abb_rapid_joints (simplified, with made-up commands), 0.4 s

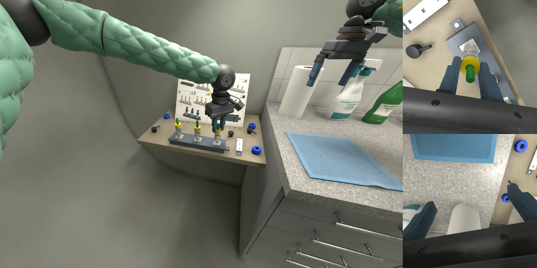R joints 133 74 -104 111 -69 111 -140, 599 -486 302, 0 0 -100, 0 100 0, 110. L joints 123 15 -112 108 117 -70 108, 630 -122 107, 0 0 -100, -44 90 0, 28. Torso joints 472. Camera 148 -12 428, 81 -6 -58, -8 -100 0
T_ROB_R: MoveAbsJ [132.8,73.6,-103.6,110.9,-68.7,111.0,-140.1], v10, fine, tool0;
T_ROB_R: g_MoveTo 110.0;
T_ROB_L: MoveAbsJ [122.6,15.0,-112.1,108.4,117.2,-69.8,108.3], v10, fine, tool0;
T_ROB_L: g_MoveTo 28.2;
Set_torso [471.9];

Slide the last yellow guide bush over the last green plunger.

T_ROB_L: MoveAbsJ [122.5,14.9,-112.1,108.5,117.1,-69.7,108.4], v10, fine, tool0;
T_ROB_L: g_MoveTo 39.2;
